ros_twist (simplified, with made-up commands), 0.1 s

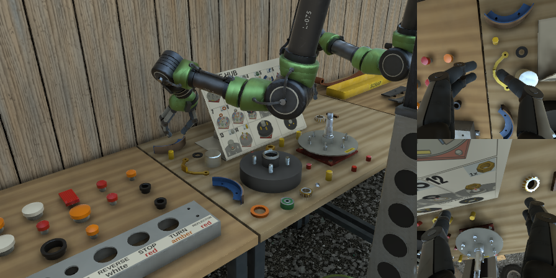R 458 -184 127, 0 0 -100, -15 -99 0, 126, tips 0 -75 146, 12 74 147, -12 74 147. L 508 352 142, 34 11 -93, -19 -96 -18, 35, tips 0 27 146, 12 -25 146, -12 -25 146. Base. Camera -429 914 618, 73 -54 -43, -61 -79 -5

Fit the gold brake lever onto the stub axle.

right_twist: {linear: {x: 0.000, y: 0.000, z: 0.000}, angular: {x: 0.00, y: 0.00, z: 0.00}}
right_gripper: {position: 0.126}
right_thumb: {thumb_x: 0.000, thumb_y: 0.000, thumb_z: 0.000}
right_index: {index_x: 0.000, index_y: 0.000, index_z: 0.000}
right_middle: {middle_x: 0.000, middle_y: 0.000, middle_z: 0.000}
left_twist: {linear: {x: -0.016, y: 0.010, z: -0.046}, angular: {x: -0.46, y: 0.59, z: 1.47}}
left_gripper: {position: 0.036}
left_thumb: {thumb_x: 0.000, thumb_y: 0.000, thumb_z: 0.000}
left_index: {index_x: 0.000, index_y: 0.000, index_z: 0.000}
left_middle: {middle_x: 0.000, middle_y: 0.000, middle_z: 0.000}
cmd_vel: {linear: {x: 0.000, y: 0.000}, angular: {z: 0.00}}
